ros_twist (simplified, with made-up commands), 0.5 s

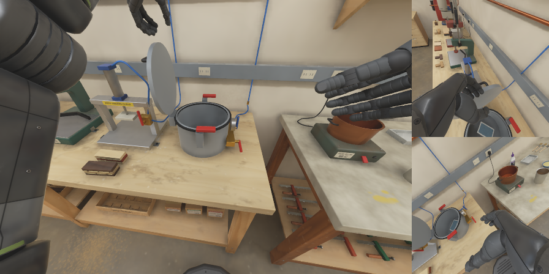R 323 -144 427, 35 73 -59, 68 -63 -37, 96, tips 15 -12 123, 21 106 124, 4 106 125, -13 107 122, -28 104 102. L 639 233 510, 61 -23 -76, -11 -97 20, 32, tips 15 -23 124, 21 -70 125, 4 -70 125, -13 -71 122, -27 -73 109. Camera 101 11 506, 76 11 -63, 14 -99 -1

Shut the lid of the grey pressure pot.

right_twist: {linear: {x: 0.000, y: 0.001, z: 0.000}, angular: {x: 0.00, y: 0.00, z: 0.00}}
right_gripper: {position: 0.096}
right_thumb: {thumb_x: 0.000, thumb_y: 0.000, thumb_z: 0.000}
right_index: {index_x: 0.000, index_y: 0.000, index_z: 0.000}
right_middle: {middle_x: 0.000, middle_y: 0.000, middle_z: 0.000}
right_ring: {ring_x: 0.000, ring_y: 0.000, ring_z: 0.000}
right_little: {little_x: 0.000, little_y: 0.000, little_z: 0.000}
left_twist: {linear: {x: 0.002, y: 0.147, z: -0.066}, angular: {x: -0.08, y: -0.08, z: 0.14}}
left_gripper: {position: 0.032}
left_thumb: {thumb_x: 0.000, thumb_y: 0.000, thumb_z: 0.000}
left_index: {index_x: 0.000, index_y: 0.000, index_z: 0.000}
left_middle: {middle_x: 0.000, middle_y: 0.000, middle_z: 0.000}
left_ring: {ring_x: 0.000, ring_y: 0.000, ring_z: 0.000}
left_little: {little_x: 0.000, little_y: 0.000, little_z: 0.000}
